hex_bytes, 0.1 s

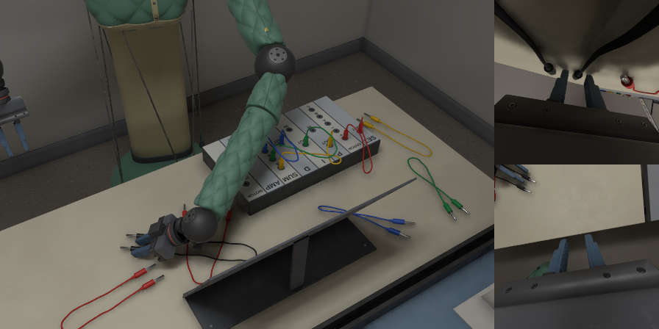R -583 905 991, 22 91 -35, -84 0 -54, 29. L -285 1122 845, -81 57 11, -13 0 -99, 29. Camera 1938, 0 70 72, 100 0 0

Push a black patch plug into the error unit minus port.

800800800800800800BB780280380D7F2805812FFF
